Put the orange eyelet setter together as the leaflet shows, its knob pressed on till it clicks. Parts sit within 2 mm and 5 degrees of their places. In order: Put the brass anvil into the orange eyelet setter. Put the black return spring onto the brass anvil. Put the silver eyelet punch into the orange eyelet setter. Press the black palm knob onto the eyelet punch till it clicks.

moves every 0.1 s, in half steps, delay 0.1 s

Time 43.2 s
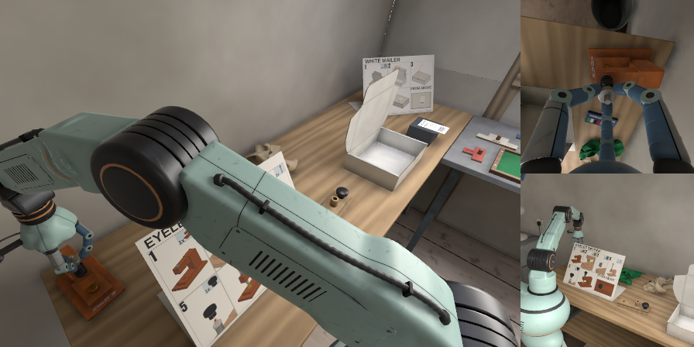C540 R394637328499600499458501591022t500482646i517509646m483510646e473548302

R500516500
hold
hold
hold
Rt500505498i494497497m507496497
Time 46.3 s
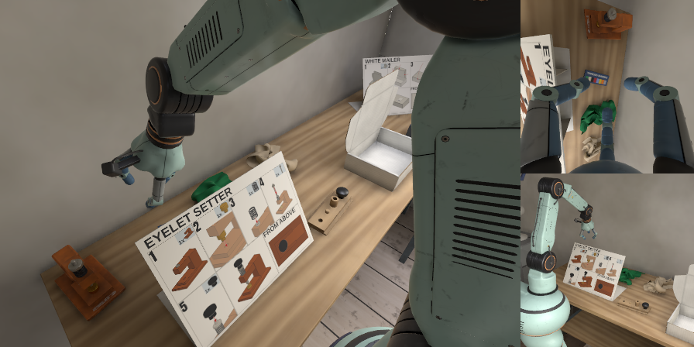C540 R444595346454588514466468589058t500463647i532518647m468519647e531498289

R601492537506502504500
R603496541506502504500
R603502542505502502500
R601508541503502501500
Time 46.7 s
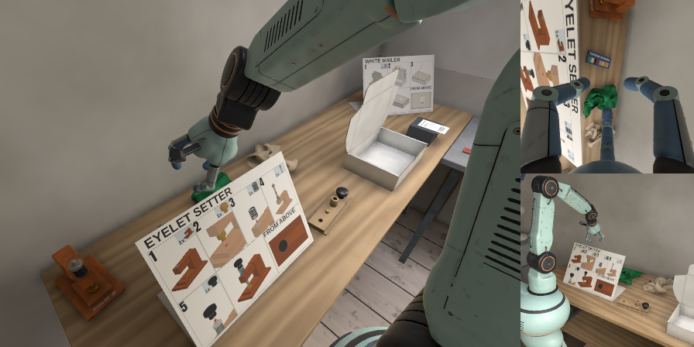C540 R469592356449584519470462587058t500463647i532518647m468519647e543495282

R601514541502502499500
R600518544504502498500
R600524544503502497500
R595528544502502495500
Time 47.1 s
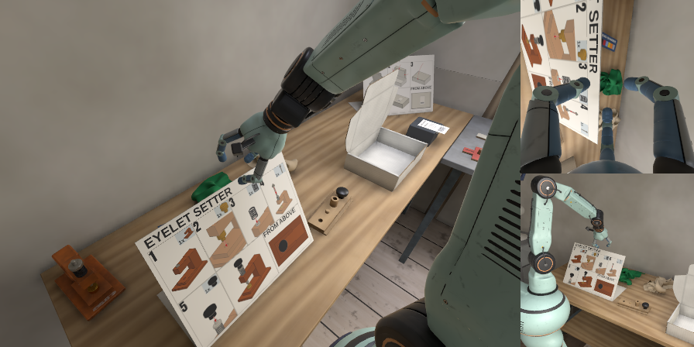C540 R491595365449583522471459587058t500463647i532518647m468519647e544495283

R594532546501502493500
R592538547499500492500
R591542548498500490500
R589546549497500488500
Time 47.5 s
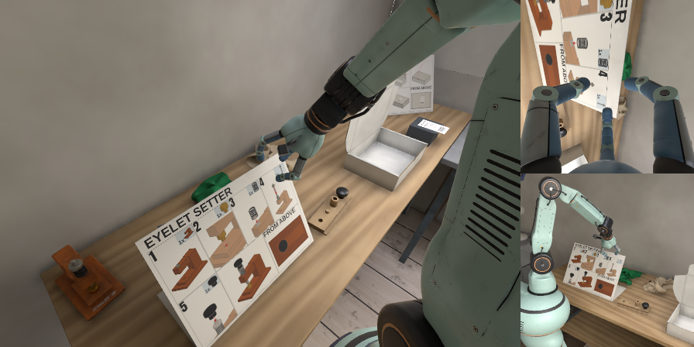C540 R512603375452585522470460587058t500463647i532518647m468519647e546497294

R587550550496502486500
R583554551496502486500
R580558553495500485500
R577562552495500483500
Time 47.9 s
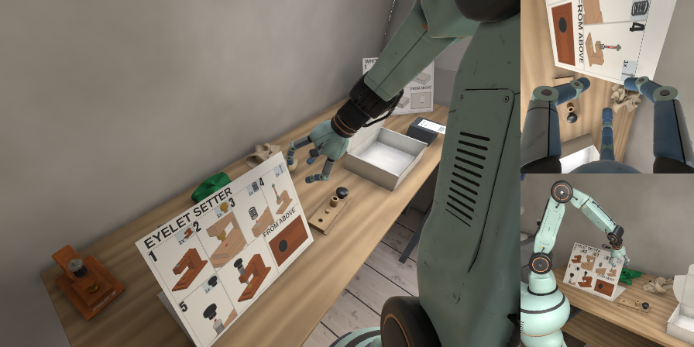C540 R531613386460589520467465588058t500463647i532518647m468519646e550502309

R575564553494500481500
R571564554491500480500
R570568555490498478500
R568572556490498476500
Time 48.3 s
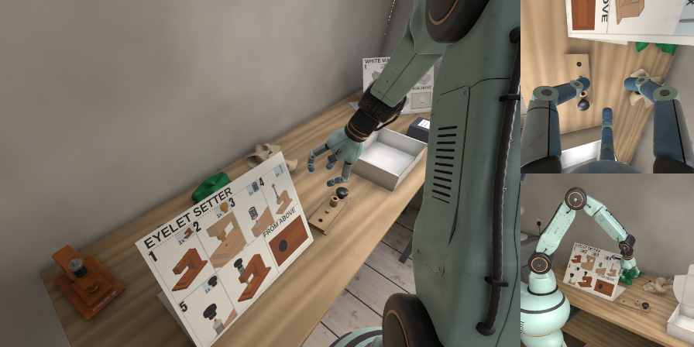C540 R547627397472595515463475589058t500463647i532518647m468519646e554512325

R563572555490500476500
R560574557490500476500
R554570555489498474500
R547564549490498476500
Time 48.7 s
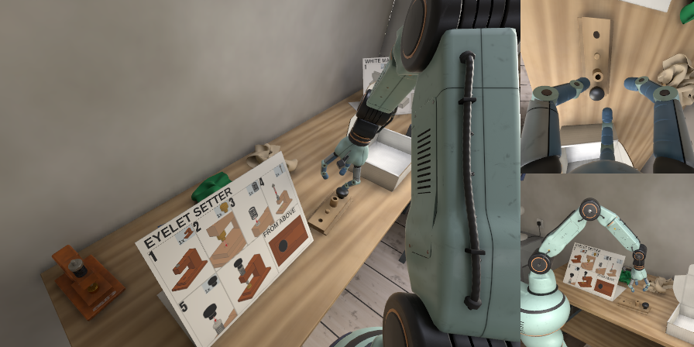C540 R562642408488599506459489590058t500463647i532518647m468519646e558526341

R534550538492500482500
R522534525494500487500
R510518513
R502506506500500496500
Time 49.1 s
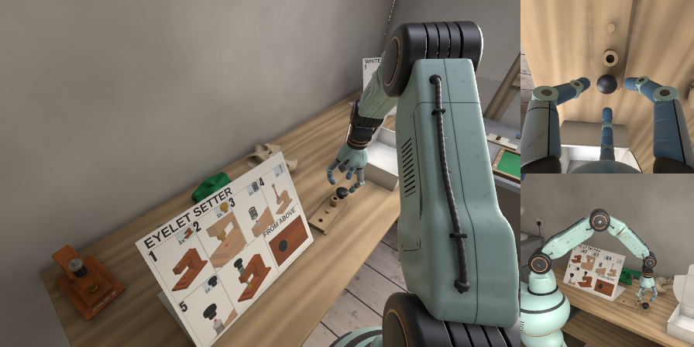C540 R569651415498600500457499590058t500463647i532518647m468519646e559534347

hold
hold
R499514503
R499530503
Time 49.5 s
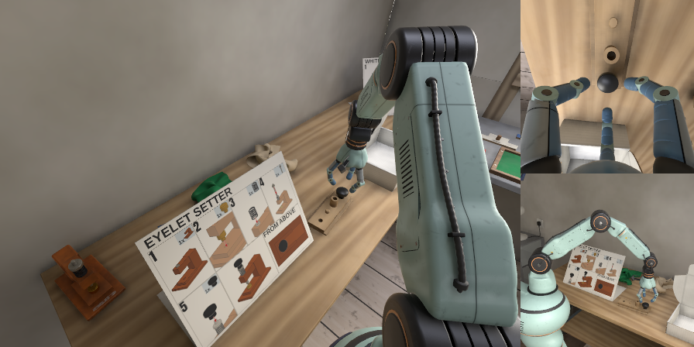C540 R569652415500600500457500590058t500463647i532518647m468519646e558536348

R501538502
R501538502t500506500i495497500m505497500
R501532502t500512500i490494500m510494500
R500522500t500512500i490494500m510494500
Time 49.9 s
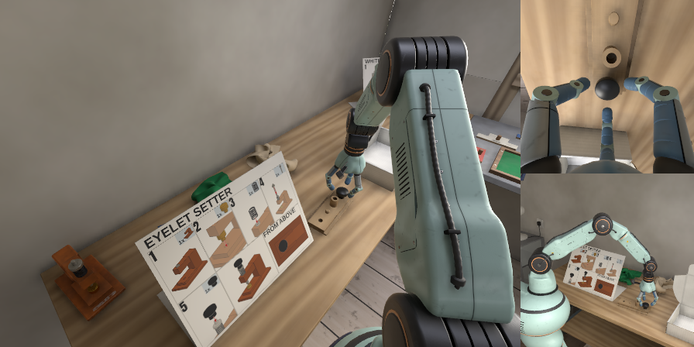C540 R569660416500600500457500590053t500466647i530517647m470517647e559541351

R500510500t500511500i490494500m510494500
R500504500t500503499i495497499m505497499
Rt500512494i484491492m515491492
Rt500521489i474485484m526485484
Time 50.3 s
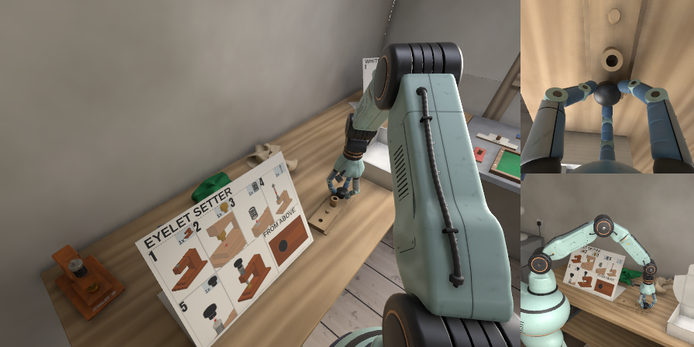C540 R569662416500600500457500590037t500474647i523513647m477513647e559541352

R500500500t500525487i470483480m530483480
R498490501t500524488m529483481
R495480504
R479474518m529483482
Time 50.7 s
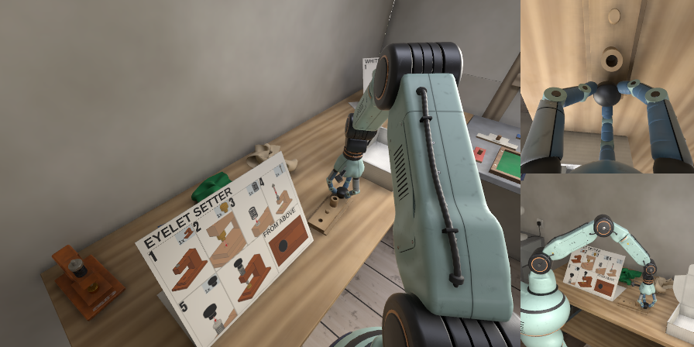C540 R569661416500600500457500590034t500475646i521512646m478513646e558540351

R462474532
R438470542
R418464547
R406464541
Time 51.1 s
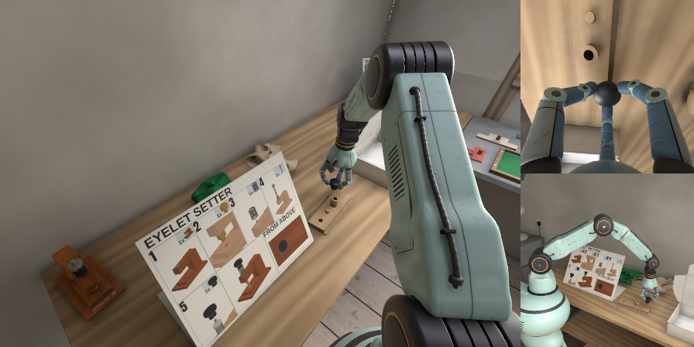C540 R558654424500600500457500590034t500475646i521512646m478513646e552542353

R401464532
R395464519501502502500
R394464507
R395466493
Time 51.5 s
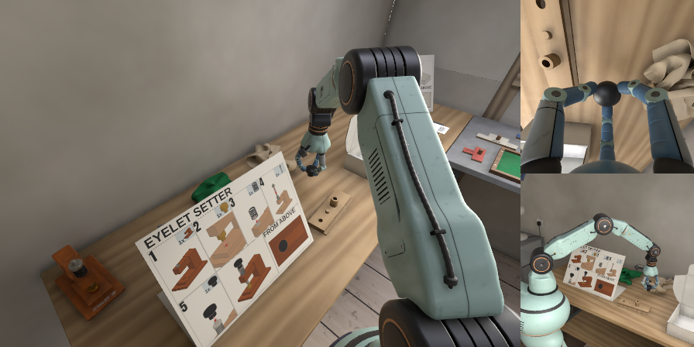C540 R536646429500600500458500591034t500475646i521512646m478513646e541543352

R393468485
R393472474
R398474466
R401474458
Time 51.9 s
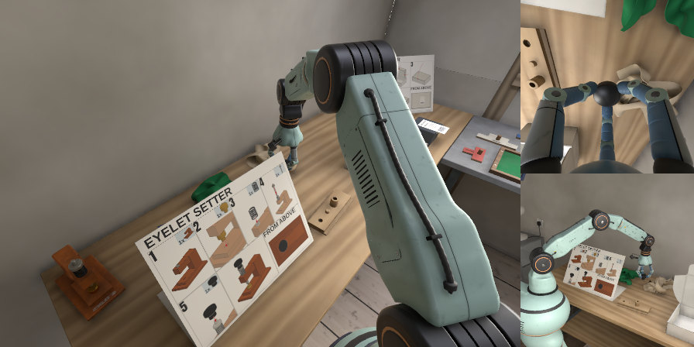C540 R516640426500600500458500591034t500475646i521512646m478513646e532540349

R403476453
R403478448
R406480445
R408482439
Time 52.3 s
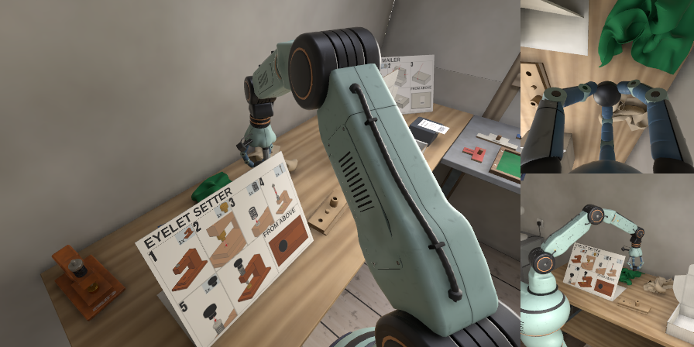C540 R492634414500600501458499591034t500475646i521512646m478513646e520534340

R409482437
R410484434
R412482433
R413486431
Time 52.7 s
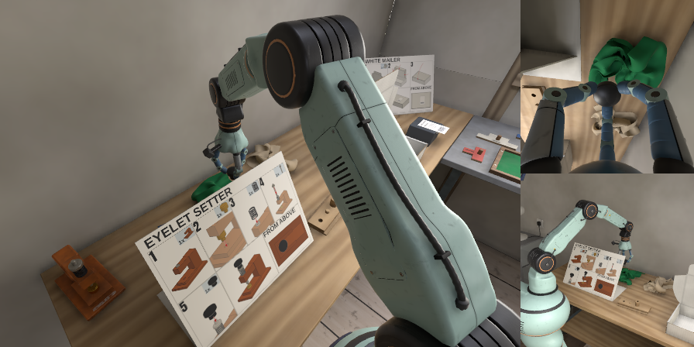C540 R472631400500600501458499591034t500475646i521512646m478513646e512530332

R413486429i472482481
R416486427
R418486427
R415488425
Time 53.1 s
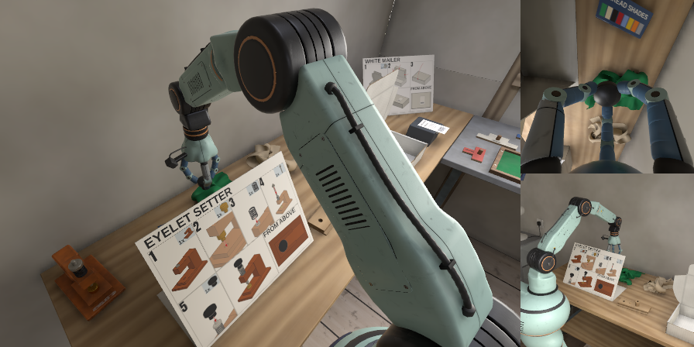C540 R453628385500600501458499591034t500475646i522512646m478513646e504528324

R418488427
R419488424
R419488424
R419490424498498501500
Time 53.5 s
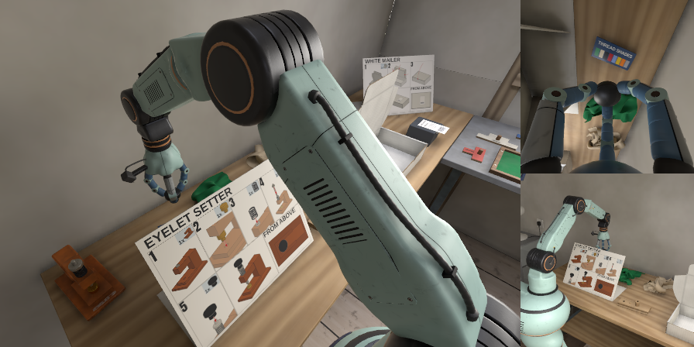C540 R435625368500600501458499591034t500475646i522512646m478513646e496528316

R419490424
R421490423
R420490421500500500500
R422490420
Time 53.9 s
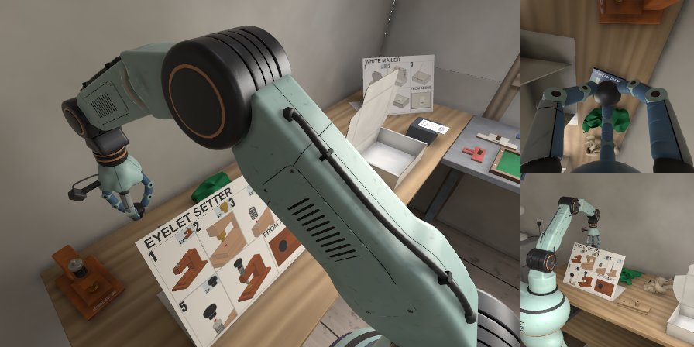C540 R417622351500600500458500591034t500475646i522512646m478513646e487532309

R422492420m528482482
R424492426
R430492430
R446494445
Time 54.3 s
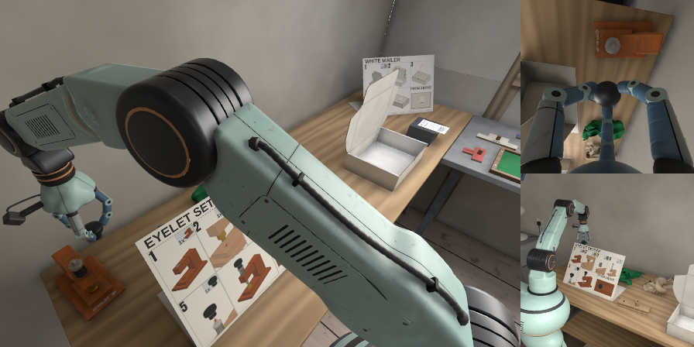C540 R401621334500600500458500591034t500475646i522512646m478512646e478539302

R464496463
R481498482
hold
hold
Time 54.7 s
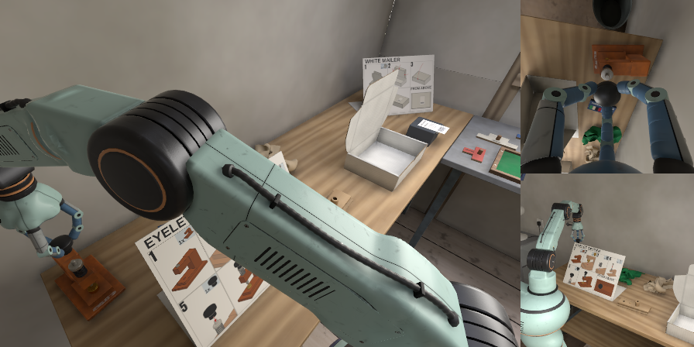C540 R394620327500600500458500591034t500475646i522512646m478512646e475543300

hold
R500514500
R499528498498498501500
R499536498
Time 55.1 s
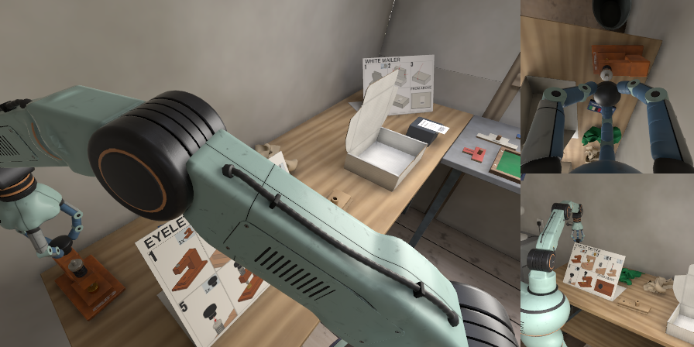C540 R394622327500600500457500590034t500475646i522512646m478512646e475543300

R500534500
R500526500
R500516500
R500512500
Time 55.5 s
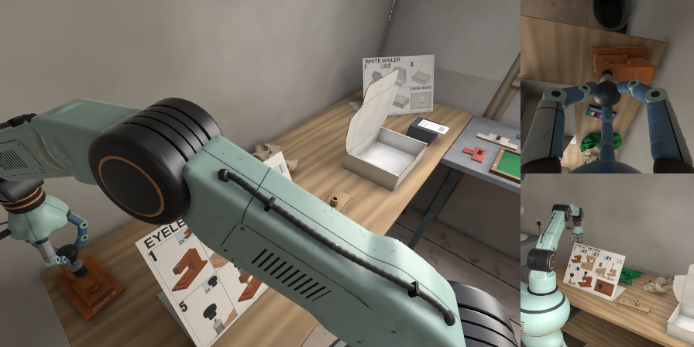C540 R394628327500600499457500590034t500475646i522512646m478512646e474545301

R500510500
R500506500
hold
hold
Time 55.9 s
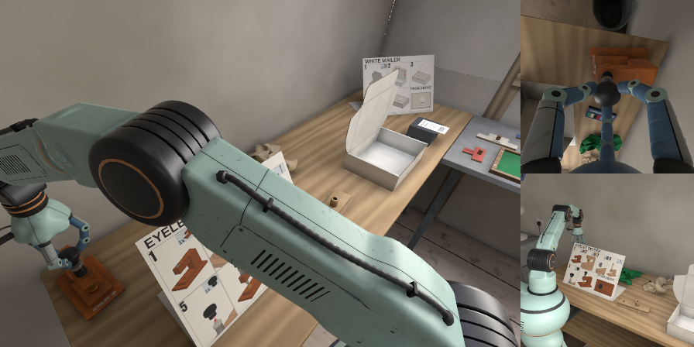C540 R394630327500600499457500590034t500475646i522512646m478512646e474546301

R500504500
R500510500
R500514500
R500514500
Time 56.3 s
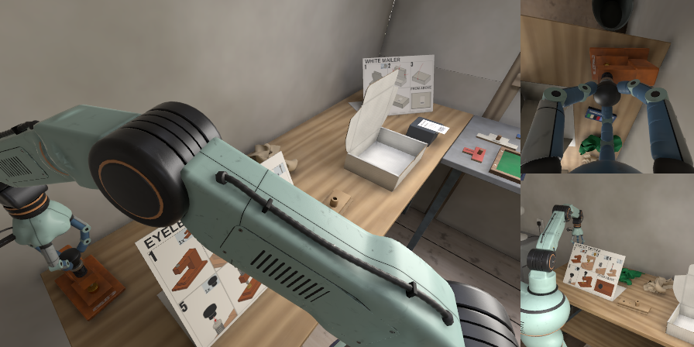C540 R394632327499600499457500590034t500475646i521512646m478512646e473546301

R500514500
R500518500
R500520500
R500520500
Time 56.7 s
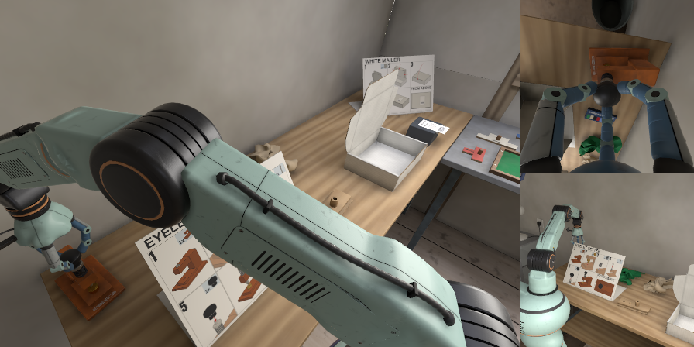C540 R394632327499600499457500590034t500475646i521512645m478512645e473546301

R500514500i471484482m529484482
R500508500
R498500501
R498494501
R500488500
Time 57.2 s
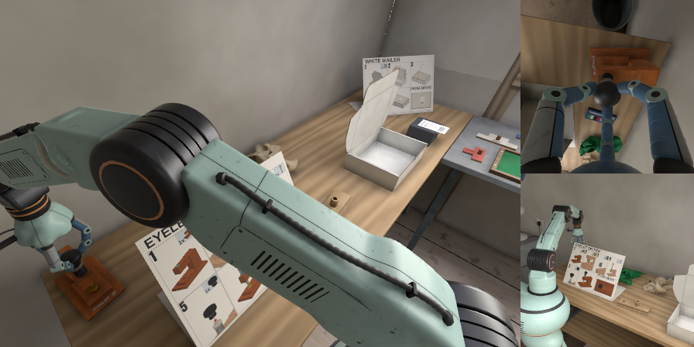C540 R394632327500600499457501590034t500475646i521512646m478513645e473546301

R500484500
R500488500
hold
hold
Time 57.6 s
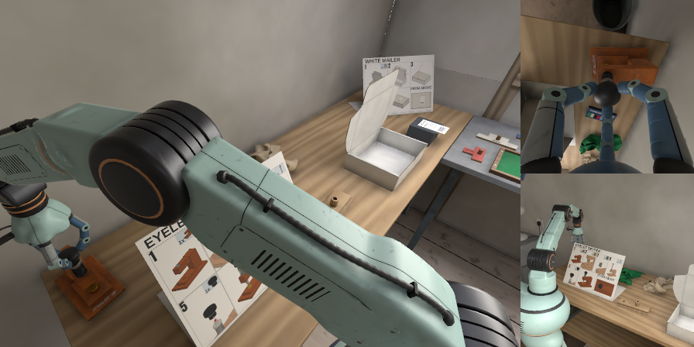C540 R394630327500600499457500590034t500475645i521512646m478513645e474545301

hold
R500504500
R500508500
R500510500
